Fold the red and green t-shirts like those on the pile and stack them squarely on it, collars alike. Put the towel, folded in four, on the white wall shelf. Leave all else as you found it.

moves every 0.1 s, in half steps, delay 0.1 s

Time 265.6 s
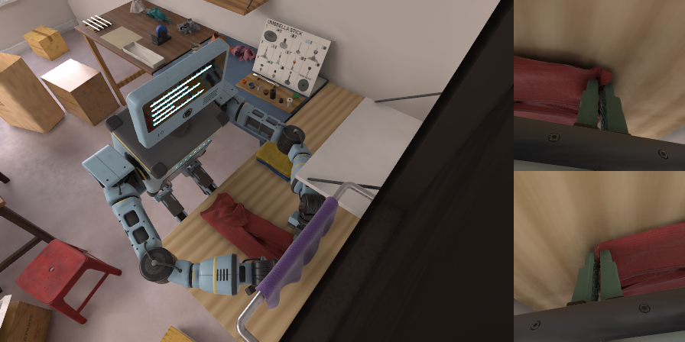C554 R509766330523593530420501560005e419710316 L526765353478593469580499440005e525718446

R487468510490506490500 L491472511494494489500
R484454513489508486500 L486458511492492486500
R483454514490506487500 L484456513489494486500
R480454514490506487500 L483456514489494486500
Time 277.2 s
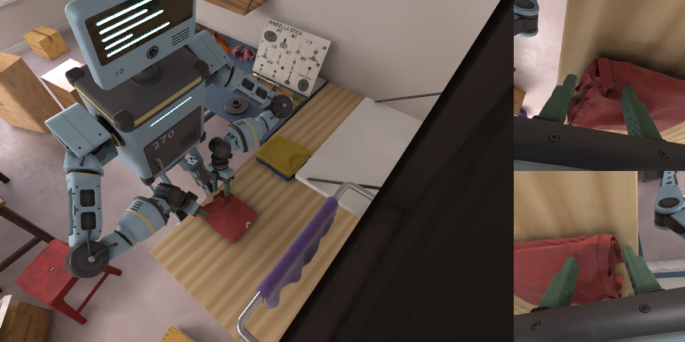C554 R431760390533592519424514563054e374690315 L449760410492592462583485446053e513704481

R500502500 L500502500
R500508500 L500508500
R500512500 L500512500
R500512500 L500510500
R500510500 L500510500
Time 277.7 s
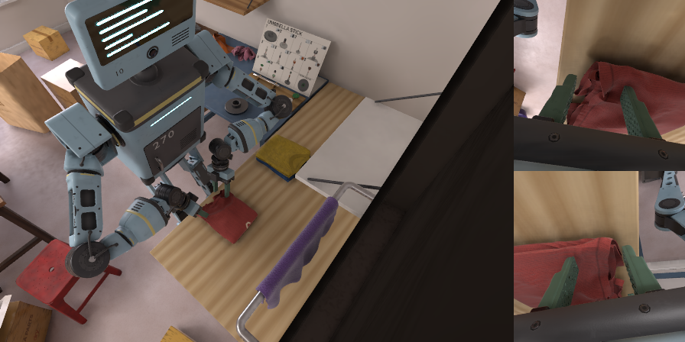C554 R431761390533592519424514563054e374691315 L449761410492592462583485446053e512705481

R500512500 L500512500
R500512500 L500512500
R500512500 L500510500
R500512500 L500510500
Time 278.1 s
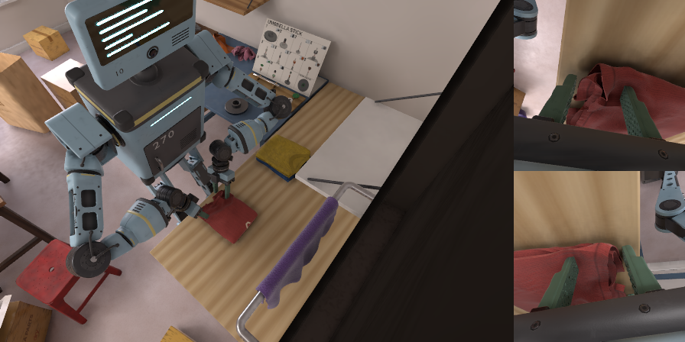C554 R431764390533592519424514563054e374692316 L449764410492592462583485446053e512706482

R500512500 L500512500
R500512500 L500512500
R500500500 L500500500
hold
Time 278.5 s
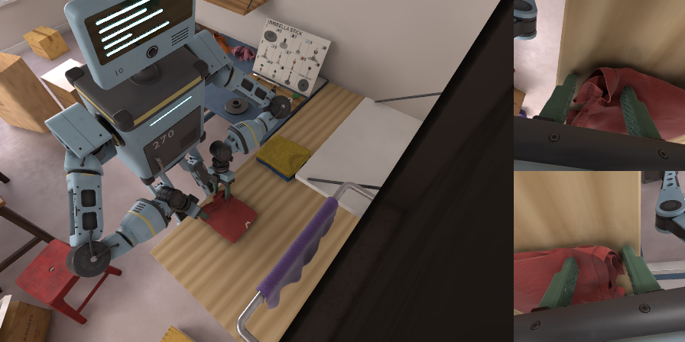C554 R431765390533592519424514563053e374693316 L449765410491592462583485446053e511706482

hold
hold
hold
hold
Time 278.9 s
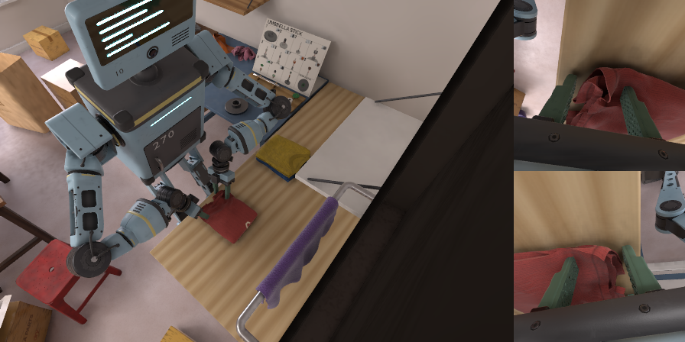C554 R431765390533592519424515563054e374693316 L449764410492592462583485446053e511706482

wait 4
R501502499 L500502500
R501504499 L500504500
R501504501 L499506499
R501506501
hold
R501504501
L500504500
hold
hold
hold
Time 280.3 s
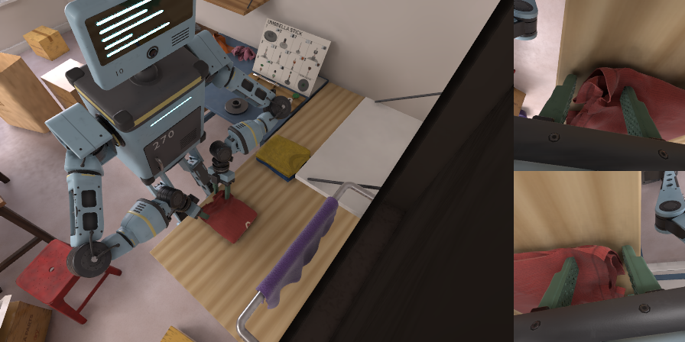C554 R431765390533593519424514563054e374693316 L449765410491592462583485446053e511706482

L499506499
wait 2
R503504500500500500495 L501506499500500500496
R504504499501502499500 L503506497
R506504497500502497491 L504504496499500499493
R507504496 L509504494
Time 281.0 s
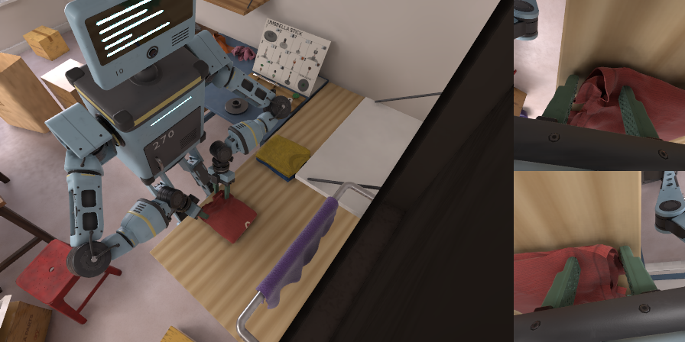C554 R432765389533592519424514564044e374693316 L449765410491592462582486445044e511706482

R507504496499500499492 L509504494500500500492
R510504493 L509506494
R507504496500502497496 L504504496499498499497
R507504496499502496500 L507504496499498496500
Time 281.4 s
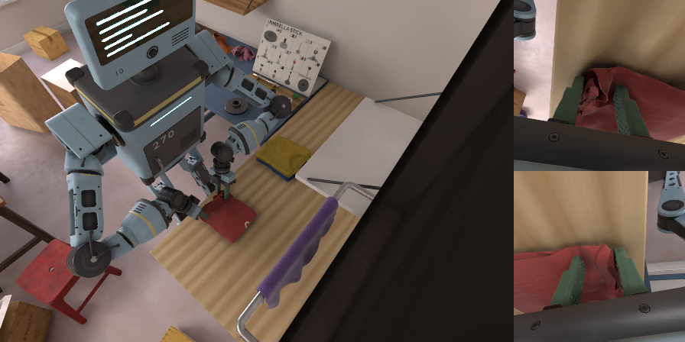C554 R433765389534592519424515564033e374693316 L450765409491592462582485445033e512706482

R504502496497502497494 L506504497499498496493
R507504493496502496500 L507504496496498496500
R507504496497502494496 L504504496496498496496
R507504496496504493500 L506504497497496494500
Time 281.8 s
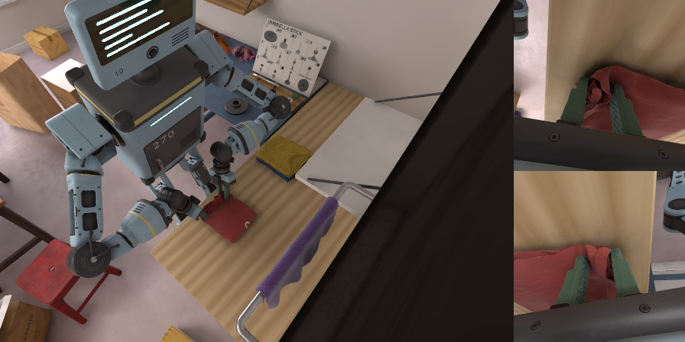C554 R434765388537591516426518564023e373693316 L452765408495591459583481447023e511706482

R504502496494504494494 L506504497496496493494
R506504494493504493500 L507504496494496491500
R507502496496504493494 L506504497496496493495
R507502496 L506504497
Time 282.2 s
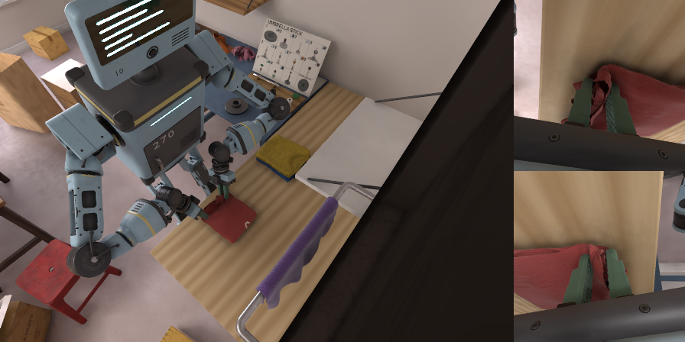C554 R434765387542590512428524565013e372695317 L452765407501590456583475450013e510708482

R506504494499502499494 L504504496500500500493
hold
hold
hold
L501506499
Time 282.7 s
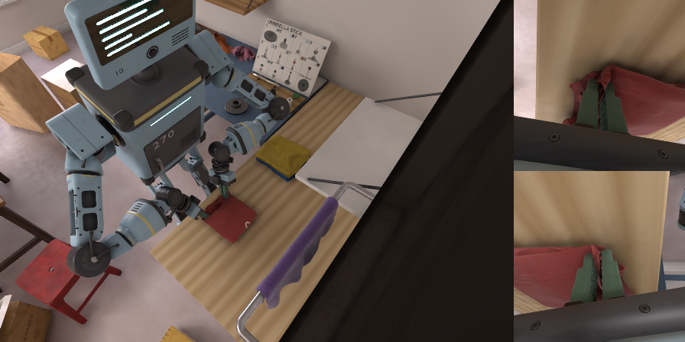C554 R435765387543589511429526566008e372696317 L453765407502590456583474450005e510708482

L501506499500500500490
hold
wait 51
R501506499503498500500 L496502504504500501515
R501504499504498499500 L489500508506502503535
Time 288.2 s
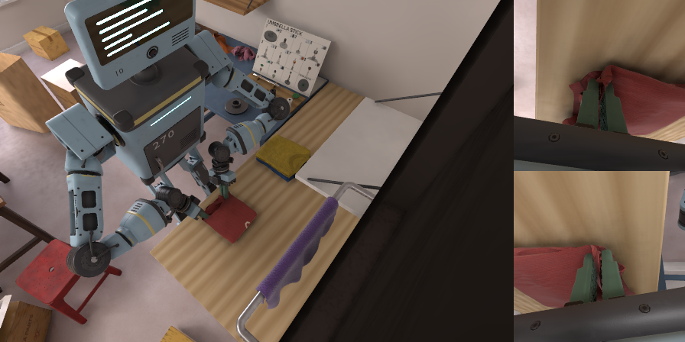C554 R435765387543589511429526566008e372696317 L453765407502589455583474451004e510708482

R500504497504500499500 L483496508508504506500
R501504499507500499500 L481490513514504506531
R501504499507498499500 L489482514518504504500
R500504497507498499500 L498474513518504502511
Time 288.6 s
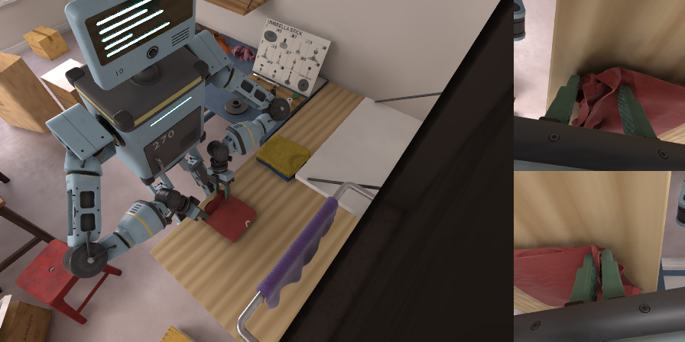C554 R435765387545588515429524566008e369695317 L450763409498592462583480447053e510708480

R499506499509500497500 L511482509518504502500
R500504500507500496500 L523492503517502500500
R500504500506500497500 L517508500513500499500
R500506500507498499500 L506520500509500494500
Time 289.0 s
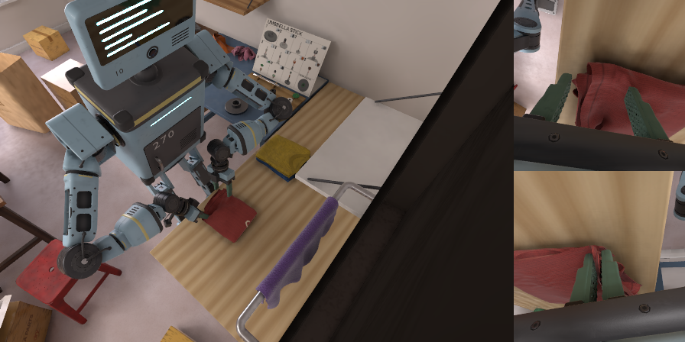C554 R435764387547586520429523567007e366694316 L452760411496597474581488443064e512704476

hold
L500506500
hold
hold
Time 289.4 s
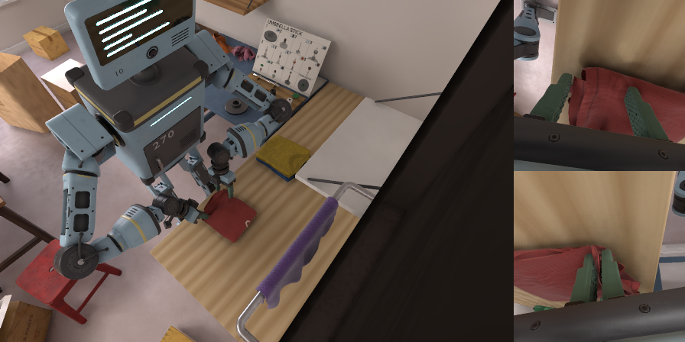C554 R435764387548585523429521567007e365693316 L453762411499598478581488443064e512704474

hold
hold
L496502499510502496500
L493502499518502490500
L493500499514500492500
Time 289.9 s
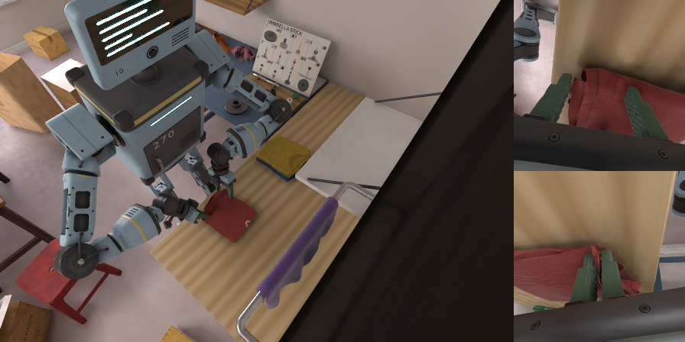C554 R436764387547585523429522567007e365693316 L452763411500598480581489442064e511704472

L497500500
hold
hold
hold
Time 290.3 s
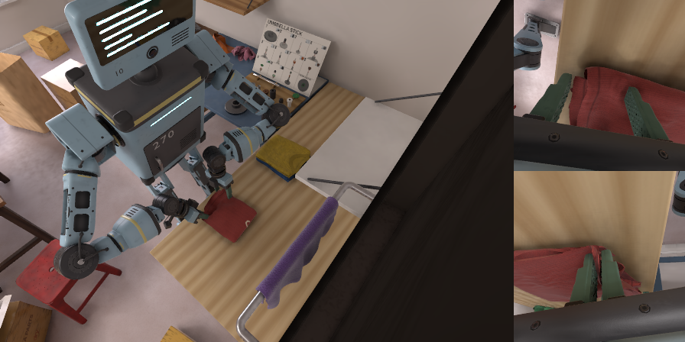C554 R436764387548585523429521567007e365693316 L452763411503599487580489441064e509705467

hold
L500506500
L500510500
L500512500
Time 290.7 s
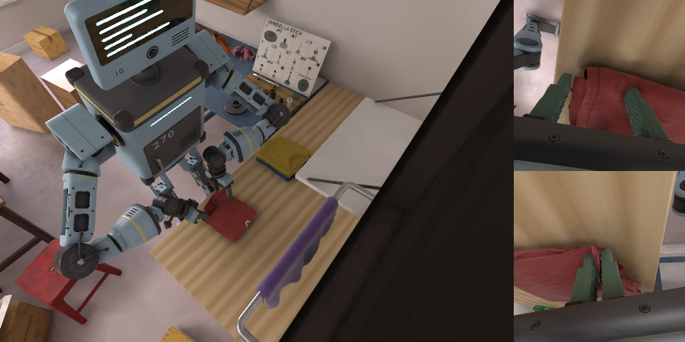C554 R436764387548585523429522567007e365693316 L452763411503599486580489441064e509705468

L500512500
L500512500
L500512500
L500512500
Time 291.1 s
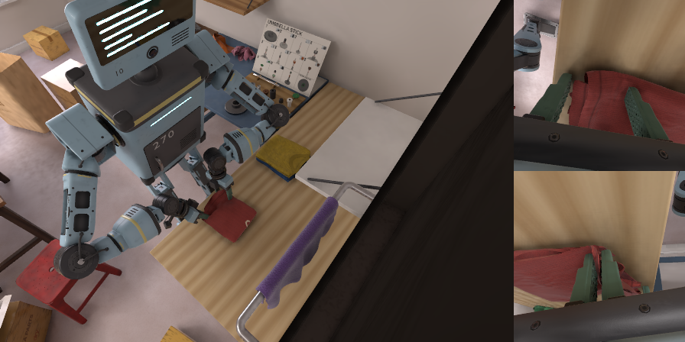C554 R436764387548585523429521567007e365693316 L452765411503599486580489441064e509706468

R500500500500500500500 L500500500
hold
hold
hold
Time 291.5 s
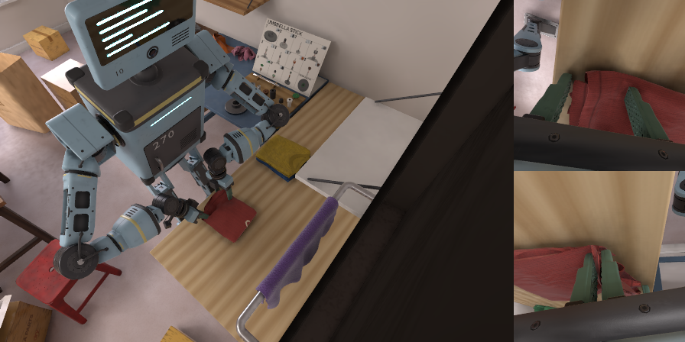C554 R435764387548585523429522567007e364693316 L452765411503599487580489441064e509706468

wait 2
L500502500
L500504500
hold
L500506500
L501506499500500500494
L504506499
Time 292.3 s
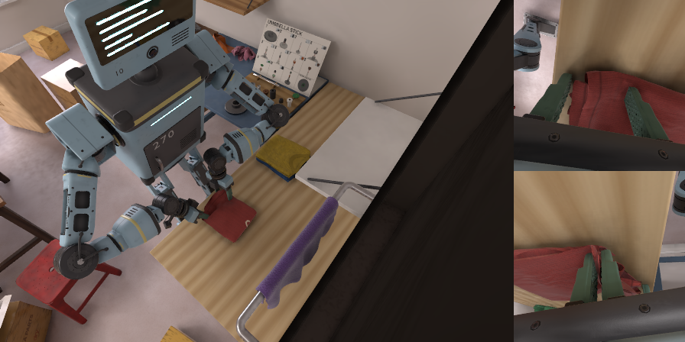C554 R436764387548585523429522567007e364693316 L451765411503599486580489441064e509706468

L507506496499500499490
L510506493500500497490
L509506494501500499494
L509504494
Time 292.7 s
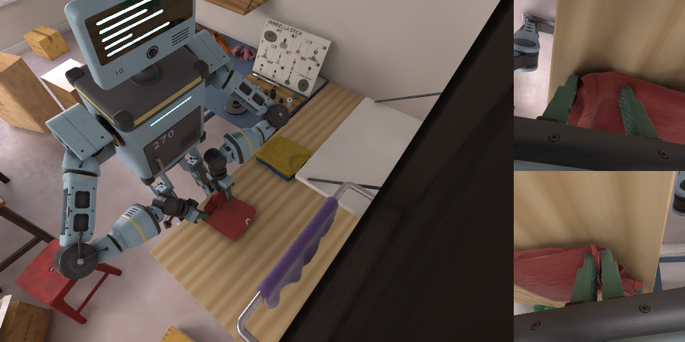C554 R436764387548585523429522567007e364693316 L452766410504599486580489441049e509706468

L507504496499500499494
L507506496
L506506497499500499494
L509504497499500496500
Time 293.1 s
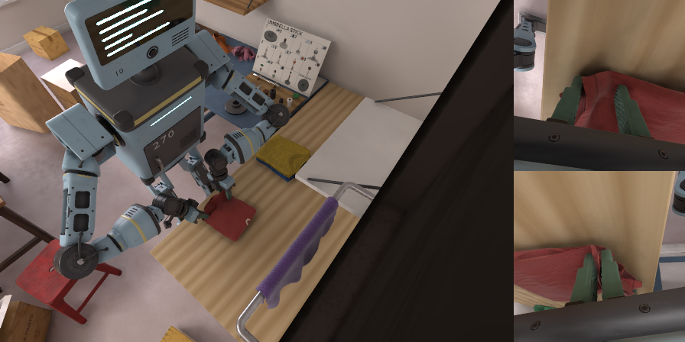C554 R435764387548585523429522567007e364693316 L454766409505599485580487441033e509705468

L507504496499500496493
L507506496497498494500
L507506496496498493494
L507504496496500493500
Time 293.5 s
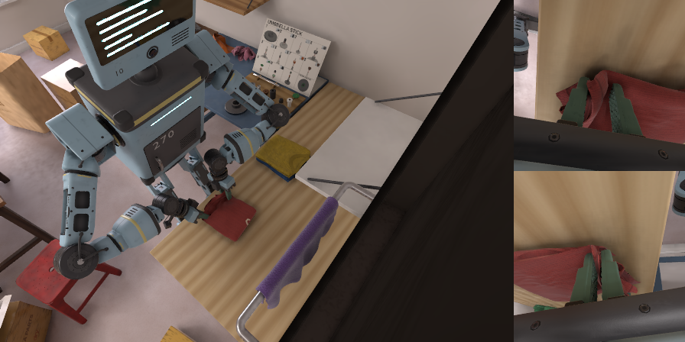C554 R435764387548585523429522567007e364693316 L455765408509598482580482442021e509705468

L507504496496500493493
L509504494
L509504494499500499495
L509504494
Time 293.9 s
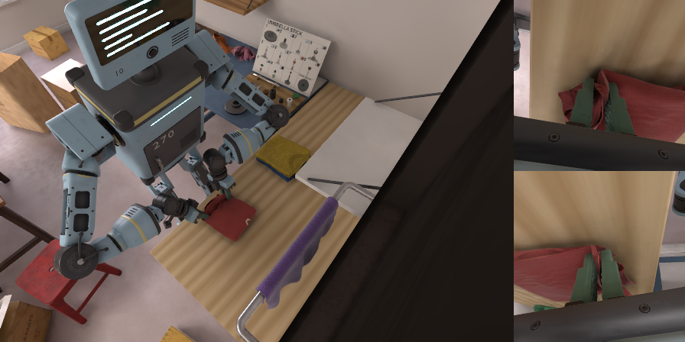C554 R435764387548585523429522567007e364693316 L456765407512597480579478443010e509706467

L507504496501500499495
L506504497501500499495
hold
hold
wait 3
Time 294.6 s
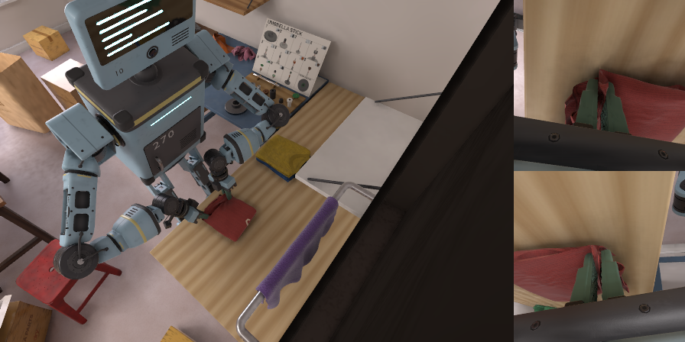C554 R435764387548585523429522567007e364693316 L457765407513597480579478443006e509705467

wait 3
R501496499501498504500 L503498500499500504500
R501490499501498507500 L504492499497500508500
R501486499501498510500 L503488497497500511500
R500484500501496510500 L503486497497500511500
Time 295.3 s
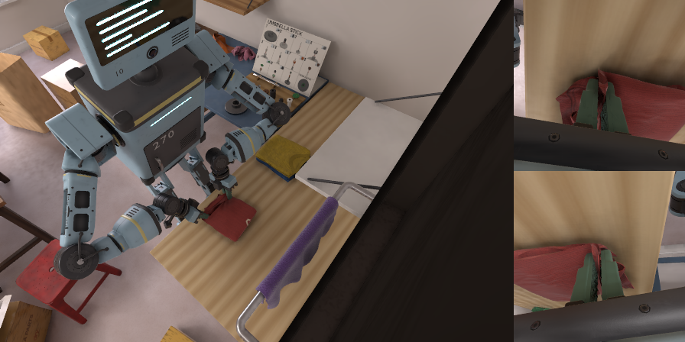C554 R436763386544586524428519566007e366692315 L457764407509597478580480443006e510704469

R501484499503496509500 L501484499497500511500
R501484499503496509500 L501484499498500510500
R503486500501496510500 L501486499500502511500
R503486500501496510500 L503486497498502513500
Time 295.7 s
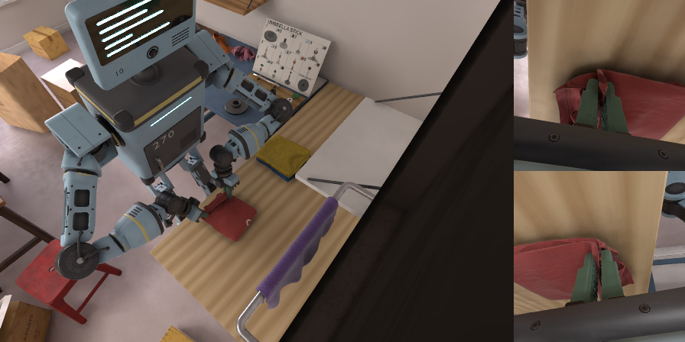C554 R436759386538589526425513564007e369688313 L457761407501597477581485443006e512703472

R503486497501498507500 L503486497497502511500
R503484497501498507500 L503486497498502510500
R503484497503496509500e520476495 L503486497498502510500
R504486496503496509500e520474495 L503486497498502513500
